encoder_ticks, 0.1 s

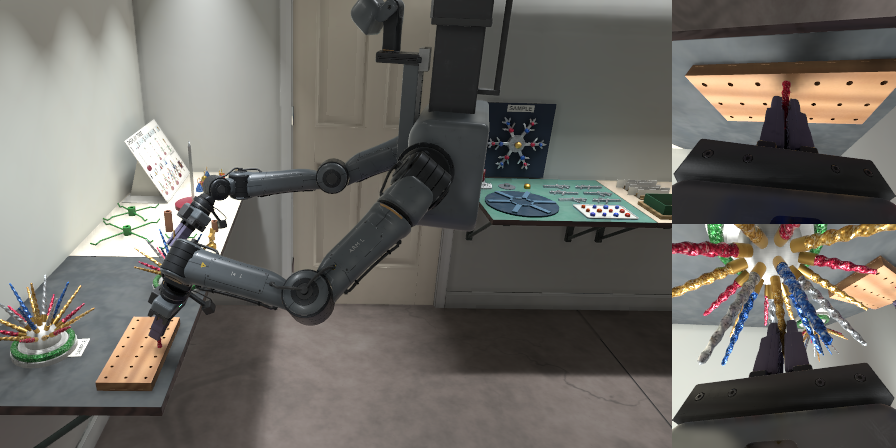R joints 59 -13 2 28 -36 -47 -11, 754 70 905, 41 59 -69, -82 57 0, 10. L joints 36 40 -23 75 -69 -46 83, 625 384 827, 43 1 -90, -2 100 0, 8. Torso joints 388. Base. Camera -51 1368 1594, 22 -90 -39, -97 -25 3
2717,1895,2067,2370,1633,1509,1918,10,2463,2499,1788,2906,1265,1524,2993,8,388,0,0,2048

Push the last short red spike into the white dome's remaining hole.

2715,1895,2068,2370,1632,1507,1920,0,2461,2500,1788,2908,1264,1524,2995,0,388,0,0,2048
